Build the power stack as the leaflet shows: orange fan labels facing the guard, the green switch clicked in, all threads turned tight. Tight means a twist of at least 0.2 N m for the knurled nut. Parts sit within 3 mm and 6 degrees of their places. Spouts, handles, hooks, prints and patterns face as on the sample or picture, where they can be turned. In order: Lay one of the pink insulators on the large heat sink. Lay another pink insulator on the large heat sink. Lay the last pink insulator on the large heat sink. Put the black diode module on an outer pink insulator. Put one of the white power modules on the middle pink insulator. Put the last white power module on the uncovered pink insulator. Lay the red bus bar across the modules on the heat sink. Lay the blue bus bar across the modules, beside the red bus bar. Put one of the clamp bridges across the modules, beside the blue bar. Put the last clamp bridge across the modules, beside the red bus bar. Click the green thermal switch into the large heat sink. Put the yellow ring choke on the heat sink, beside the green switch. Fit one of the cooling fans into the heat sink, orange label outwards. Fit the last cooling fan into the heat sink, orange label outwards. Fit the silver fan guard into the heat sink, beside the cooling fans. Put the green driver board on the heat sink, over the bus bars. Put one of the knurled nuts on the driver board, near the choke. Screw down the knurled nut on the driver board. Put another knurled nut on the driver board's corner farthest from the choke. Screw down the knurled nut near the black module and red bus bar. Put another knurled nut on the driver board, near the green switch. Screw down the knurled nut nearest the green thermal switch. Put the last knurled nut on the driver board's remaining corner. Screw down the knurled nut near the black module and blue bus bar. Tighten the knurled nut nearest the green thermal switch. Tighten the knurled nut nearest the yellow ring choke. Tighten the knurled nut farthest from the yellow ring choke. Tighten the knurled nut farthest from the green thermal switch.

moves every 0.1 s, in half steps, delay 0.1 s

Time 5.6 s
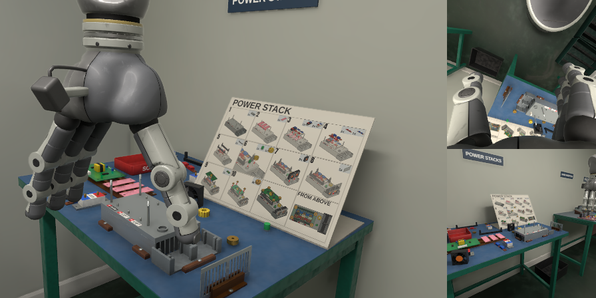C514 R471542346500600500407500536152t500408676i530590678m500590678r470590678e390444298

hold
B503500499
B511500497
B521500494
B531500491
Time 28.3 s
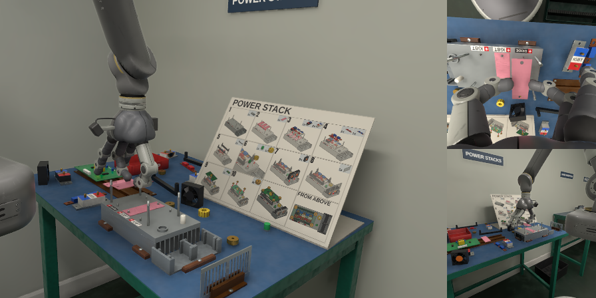C514 R450574452500600500430500572026t500473658i530615664m500523660r470613666e433426395

R500534500
R500516500
R500506500
hold
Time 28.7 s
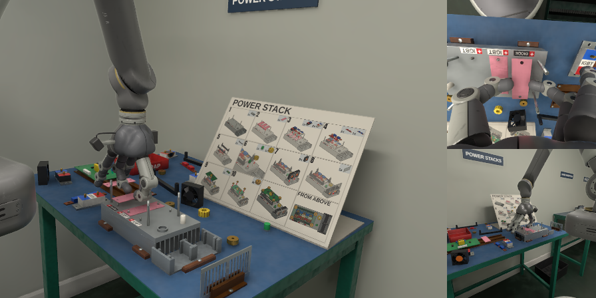C514 R450580452500600500430500572026t500473658i530615664m500523660r470613666e435428399

hold
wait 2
R498502502
R496504506500500502500
R498506504
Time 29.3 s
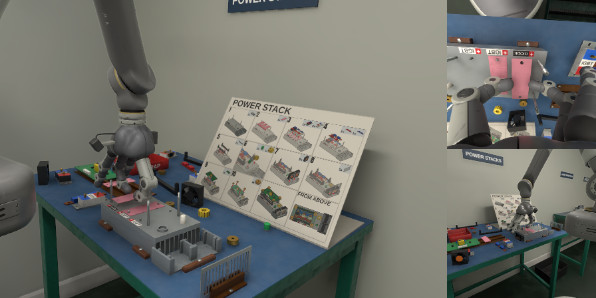C514 R450580452500600500430500571026t500473658i530615664m500523660r470613666e436429400

R500510502
R500512500
R500512500
R500508500
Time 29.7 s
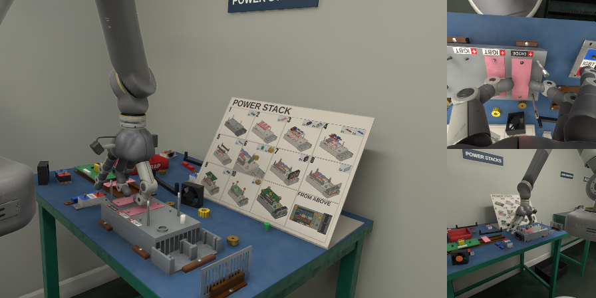C514 R450582453499600500430500572026t500473658i530615664m500523660r470613666e437430401

Rr500505496
R500500500m500499500r500502499
Rt500499500m500501500r500501500
Rt500497500m500502500
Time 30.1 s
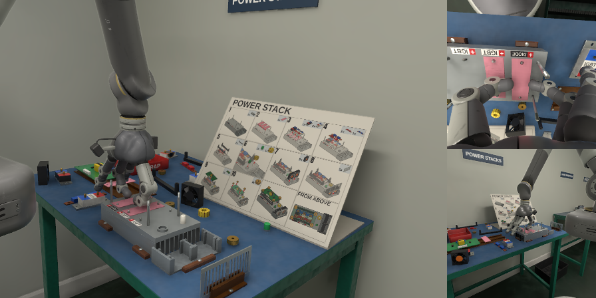C514 R450583453499600500430500572026t500473658i530615664m500523660r470615666e437430402

Rm500503500
Ri500502499m500503500r500501499
Ri500505496r500506495
Ri500506495
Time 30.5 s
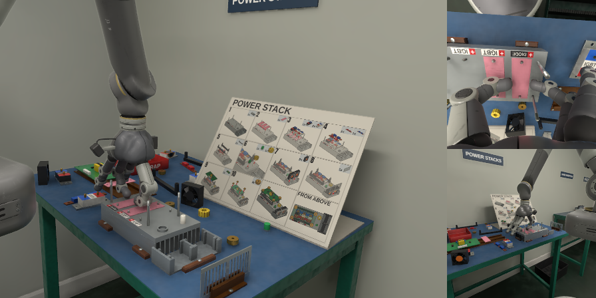C514 R450583453499600500430500572032t500471658i530618663m500526660r470613667e437430402

Ri500506495m500501500r500505496
Rr500505496
Ri500503498r500505496
Rr500505496
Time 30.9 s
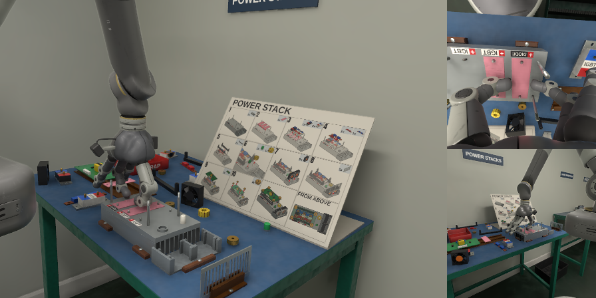C514 R450583453499600500430500572033t500470658i530624658m500527660r470617663e437430402

Rr500505496
Rr500505495
R500492500i500501499r500505496
R500480500t500501500
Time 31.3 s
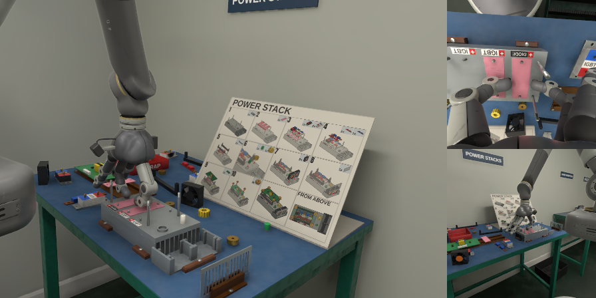C514 R450582453499600500430500572034t500470658i530623658m500527660r470621660e437430401

R498464504500508500500
R494454512500520500500i500502498
R490464524498536500500
R485482534498550500500
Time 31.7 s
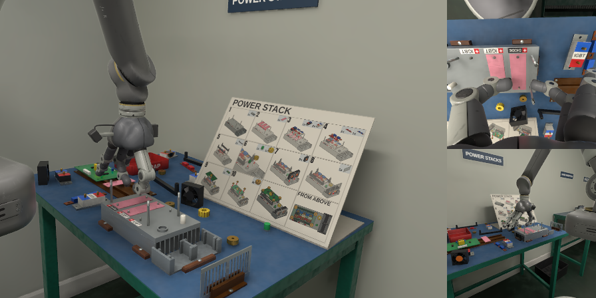C514 R448574455500600500442500582033t500471658i530623659m500527660r470625657e432427398

R483494542498562498500
R483498544500568498500i500503497
R481498546500568498500
R481500546500570500500
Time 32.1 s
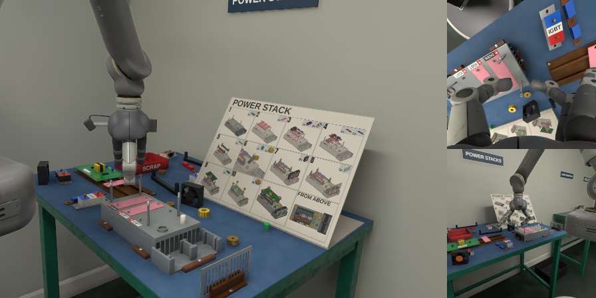C514 R445573465501600499489501599033t500471658i530623659m500527660r470625657e428428404

R481502546500570500500
R481500544500568498500
R481500544500568498500
R481500546500570498500
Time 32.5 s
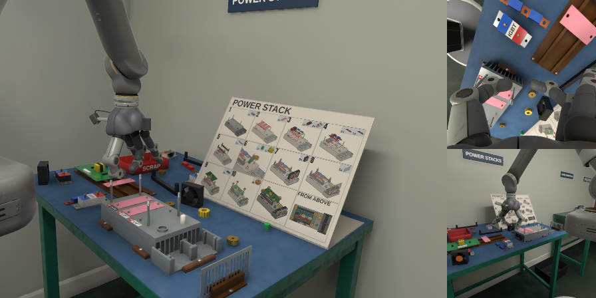C514 R440573475501600498543501590033t500471658i530622659m500527660r470625657e423431412

R483500546502570498500
R481498546502570498500
R481500544500570498500
R481500546500568498500
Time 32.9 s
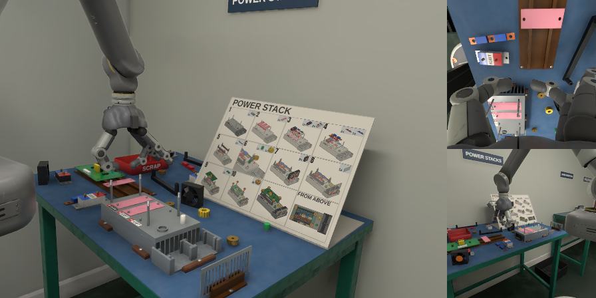C514 R436573485501600498584500554033t500471658i530622659m500527660r470625657e417434419

R481500546502568498500
R481500544502570496500
R481500544500570496500
R481500546500568498500
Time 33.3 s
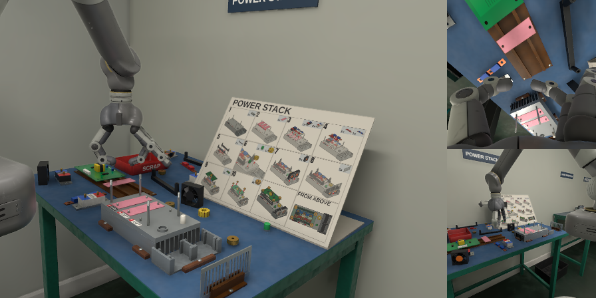C514 R432573496502600497600498502033t500471658i530622659m500527660r470625657e410439426

R483504546502568498500
R483510546502570498500
R481528544502566498500
R483546540502560496500
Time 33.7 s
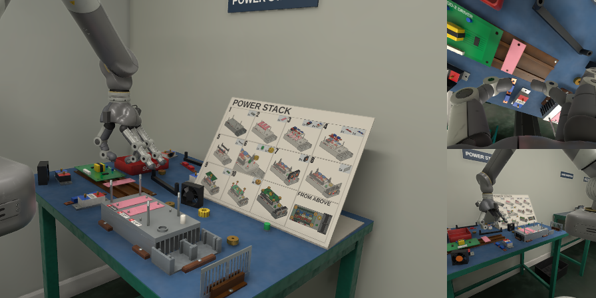C514 R428576506502600497587497451033t500471658i530622659m500527660r470625657e403446434

R487554530502548496500
R492552522502534498500
R496536512502518500500
R500518504502506500500
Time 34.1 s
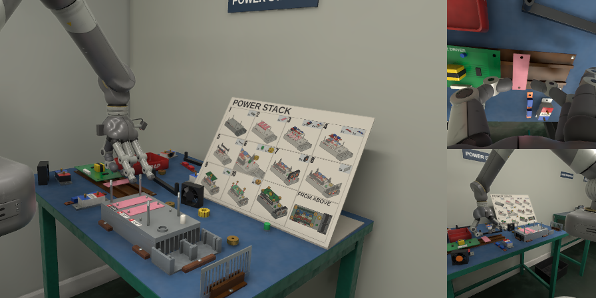C514 R425587511502600496570496429033t500471658i530622659m500527660r470625657e399455442

hold
R500502498
hold
hold
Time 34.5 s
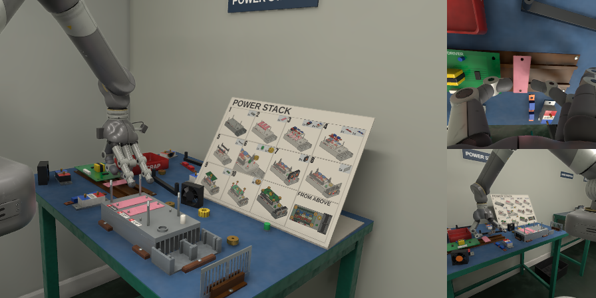C514 R426588511502600497570496429033t500471658i530622659m500527660r470625657e399455442

hold
R500502500
R500508500
R500518500
R500526500
R500522500
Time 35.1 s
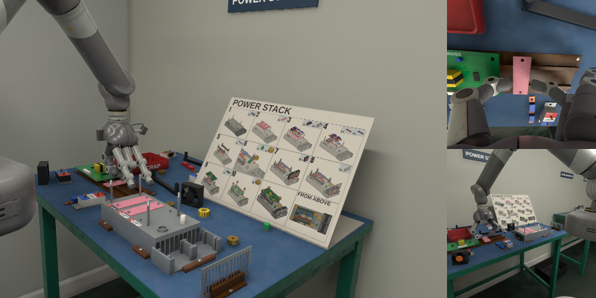C514 R425591511502600497570496429033t500471658i530622659m500527660r470625657e399457443

R502512500
hold
hold
hold
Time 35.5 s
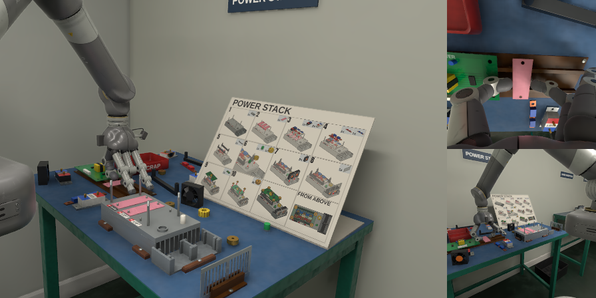C514 R426593511502600497570497429033t500471658i530622659m500527660r470625657e399458444

Rt500505500i500502498m500495500
hold
Rm500495500
Rt500498500m500499500
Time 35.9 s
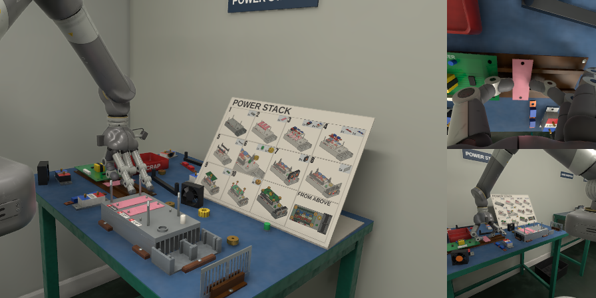C514 R426593511502600498570497429026t500474658i530621660m500524661r470625657e400458444

Rt500499500i500502498m500498499r500497502
Ri500500499r500496504
Rt500501500i500499500m500498499r500494505
Rr500494505
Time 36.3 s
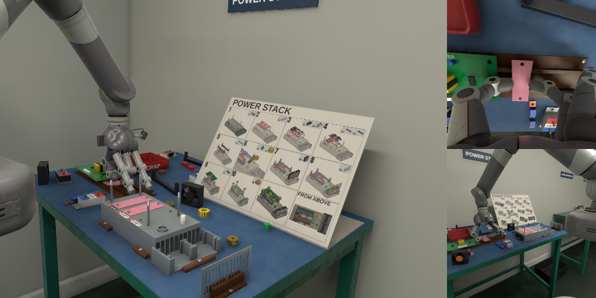C514 R426593511502600497570497429027t500473658i530618663m500523660r470621660e399458444

Ri500502498r500496503
Rm500498499r500497502
hold
hold
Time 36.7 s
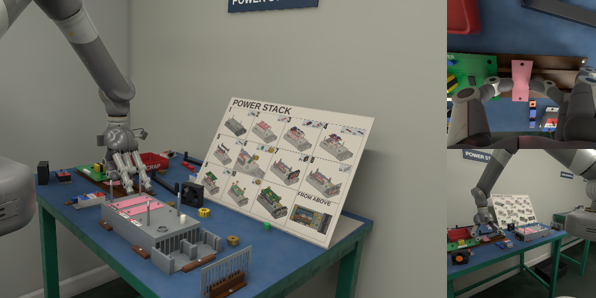C514 R426593511503600497570496429026t500473658i530616664m500523660r470616664e399458444

R500498500
R500494500
R500492500
R500476500
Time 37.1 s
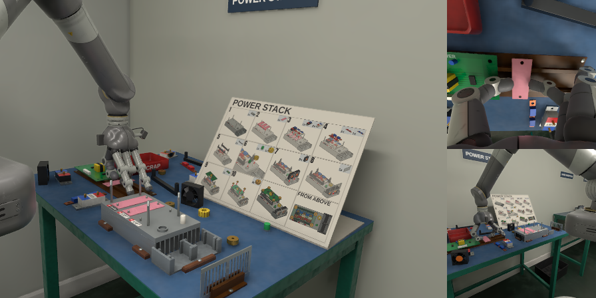C514 R426592511502600497570496429026t500473658i530615665m500523660r470616664e399457443

R500450500
R502428494
R508418484
R521418464
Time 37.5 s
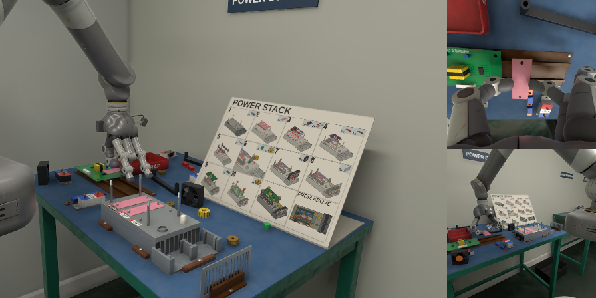C514 R426578510503600498570497429026t500473658i530615665m500523660r470616664e399449437

R533426437
R545446415500500502500
R554470401
R558488395
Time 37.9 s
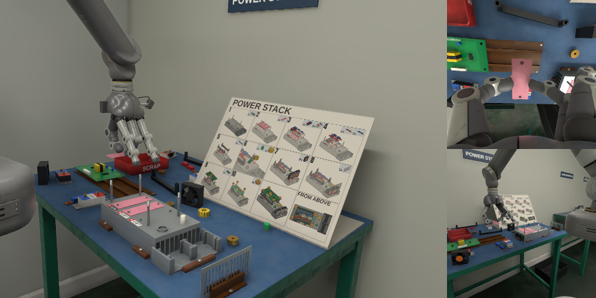C514 R436565492502600499570498429026t500473658i530615665m500523660r470616664e403435422

R558496393
R558500391500500502500
R558500391
R558502393
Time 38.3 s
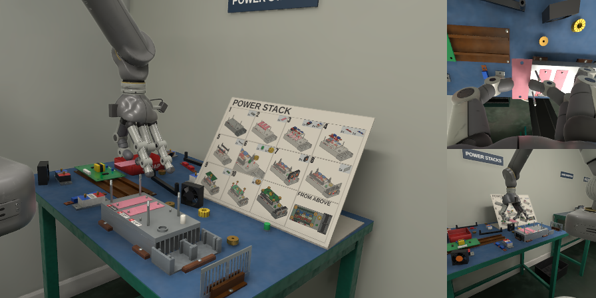C514 R449565468501600499570499429026t500473658i530615665m500523660r470616664e409427409

R558506393500500500500
R558520395
R556538399
R545550417
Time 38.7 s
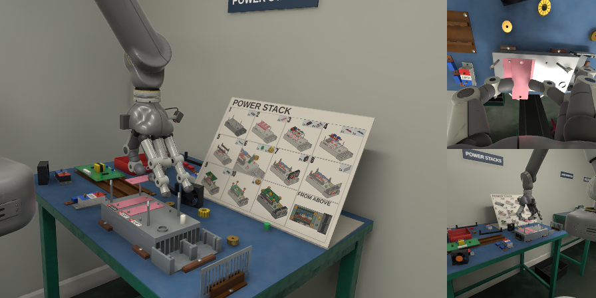C514 R462570444500600500570500429026t500473658i530615665m500523660r470616664e416424401

R533554439
R521546460500500500500
R510526484500500500500
R502512496
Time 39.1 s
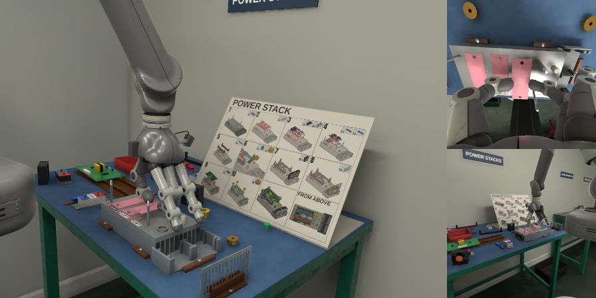C514 R467579435500600500570500429026t500473658i530615665m500523660r470616664e423427405

hold
hold
hold
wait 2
R502500498
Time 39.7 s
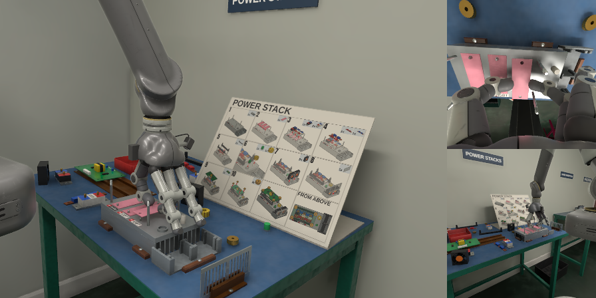C514 R467580435500600500570500429026t500473658i530615665m500523660r470616664e423427405

R502502498502500498500
R502508498
R502510498
R500512500
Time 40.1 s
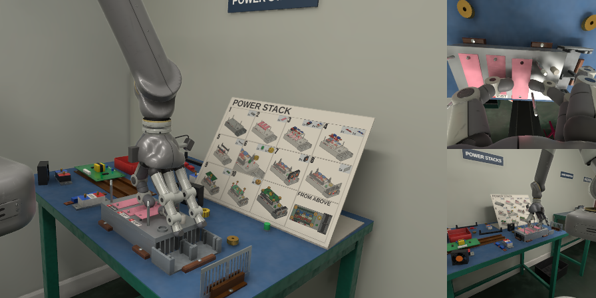C514 R468581434501600501570500429026t500473658i530615665m500523660r470616664e424428406

R500512502
R500508500
Rt500501499i500504497m500499500
Ri500501499
